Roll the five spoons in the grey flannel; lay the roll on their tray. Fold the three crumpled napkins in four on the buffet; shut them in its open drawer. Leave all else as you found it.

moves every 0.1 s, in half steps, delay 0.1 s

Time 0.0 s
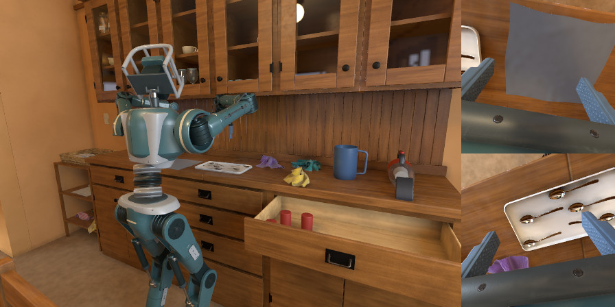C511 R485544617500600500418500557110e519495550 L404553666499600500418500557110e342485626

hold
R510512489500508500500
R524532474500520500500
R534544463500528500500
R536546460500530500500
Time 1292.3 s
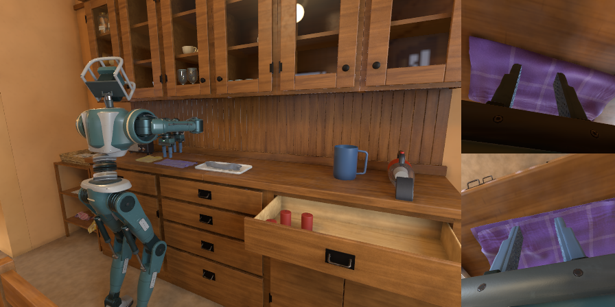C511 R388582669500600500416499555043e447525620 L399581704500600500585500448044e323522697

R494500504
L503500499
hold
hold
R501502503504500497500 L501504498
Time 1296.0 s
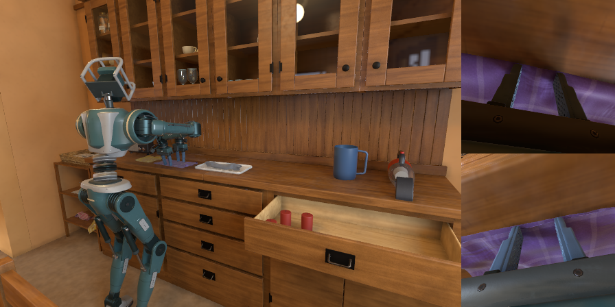C511 R387597673512597519417500555043e443531623 L404597700501600500583500445039e330532692

hold
R500506500500500500496 L500506500500500500497
hold
R500506500500500500495 L500506500500500500494
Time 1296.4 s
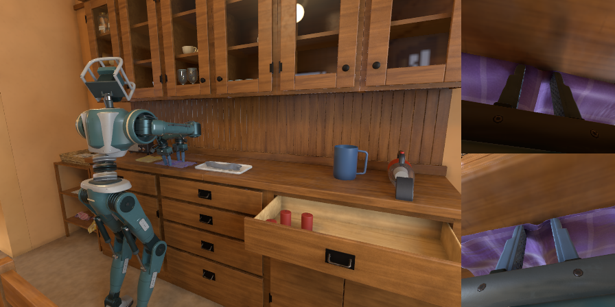C511 R387597674513597519417500555034e443531623 L404597700500600501583500445034e330532692

hold
hold
hold
R500506500500500500495 L500506500497500501496
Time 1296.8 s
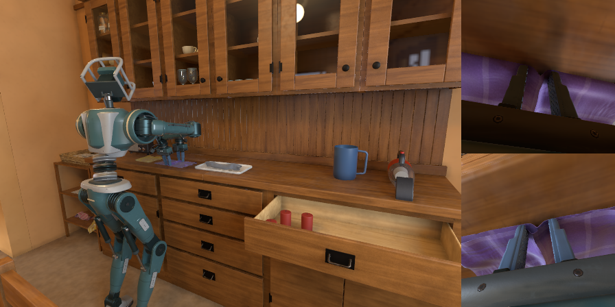C511 R387597674513597519417500556029e443531623 L404597700501600501583500445029e330532692

hold
L500506500500500500500
hold
R500506500499498502496 L500506500500500500495
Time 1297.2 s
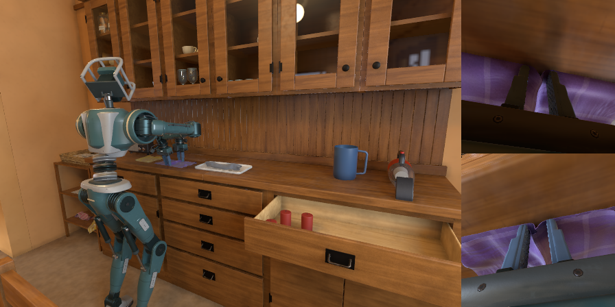C511 R387597674513597519417500556024e443531623 L404597700500600500583500445025e330532692

hold
R503506499498500499500
hold
R500506500500500500495 L500508500500500500495
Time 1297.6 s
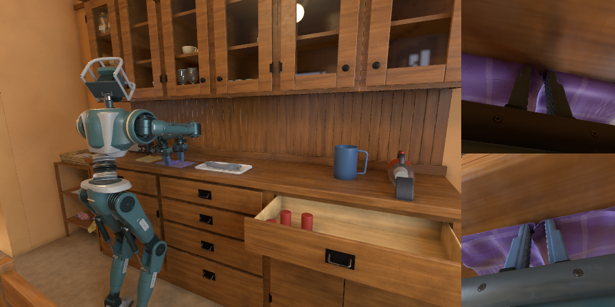C511 R387597674513597519417500555020e443531623 L404597700500600500583500445020e330532692

hold
L498506499
hold
R500508500500500500496 L500506500500500500496
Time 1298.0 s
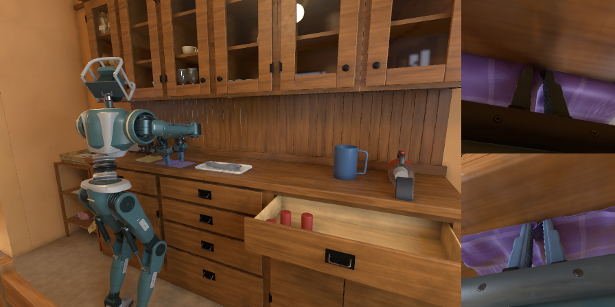C511 R387597674513597519417500555015e443531623 L404597700500600501583500445015e330532692

hold
R501506498498500499496 L500506500500500500497
L500508500
R500506500499500502495 L498508499499500502495
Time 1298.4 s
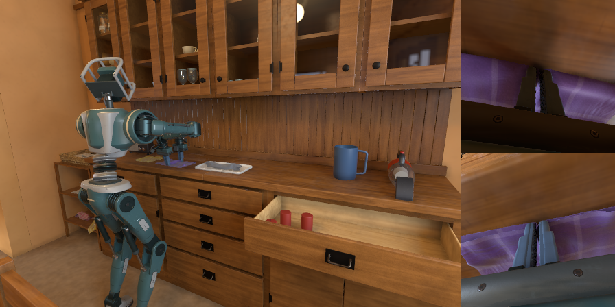C511 R387597673513597519417501555006e443531623 L404597700501600501583500445008e330532692

L498506499
hold
R502508501
L499508502
R503506499
hold
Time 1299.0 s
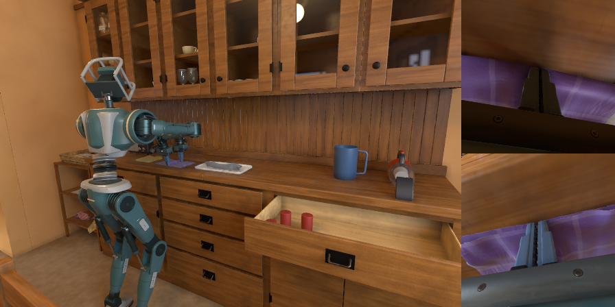C511 R387597674512597519417500555002e443531623 L404597700500600501583500445002e330532692

L499506502500500500500
hold
hold
R502502501 L497502501
